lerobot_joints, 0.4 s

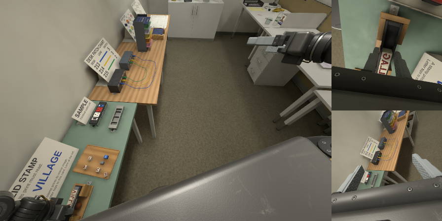R joints 58 118 -46 142 -25 -9 -40, 419 -453 640, 91 18 -36, 4 -93 -37, 110. L joints 29 70 -79 119 -53 -37 102, 247 411 107, 0 0 -100, 39 92 0, 34. Torso joints 918. Camera 120 -23 845, 57 -19 -80, -32 -95 0
{"right_j1.pos": 58.3, "right_j2.pos": 118.1, "right_j3.pos": -45.6, "right_j4.pos": 142.2, "right_j5.pos": -24.7, "right_j6.pos": -8.5, "right_j7.pos": -40.2, "right_grip.pos": 100, "left_j1.pos": 29.5, "left_j2.pos": 69.6, "left_j3.pos": -79.1, "left_j4.pos": 118.8, "left_j5.pos": -53.4, "left_j6.pos": -37.4, "left_j7.pos": 101.6, "left_grip.pos": 31, "t1.pos": 917.5}

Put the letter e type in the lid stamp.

{"right_j1.pos": 58.3, "right_j2.pos": 118.1, "right_j3.pos": -45.6, "right_j4.pos": 142.2, "right_j5.pos": -24.7, "right_j6.pos": -8.5, "right_j7.pos": -40.2, "right_grip.pos": 100, "left_j1.pos": 30.0, "left_j2.pos": 70.0, "left_j3.pos": -78.9, "left_j4.pos": 119.9, "left_j5.pos": -54.6, "left_j6.pos": -37.3, "left_j7.pos": 102.8, "left_grip.pos": 31, "t1.pos": 917.6}
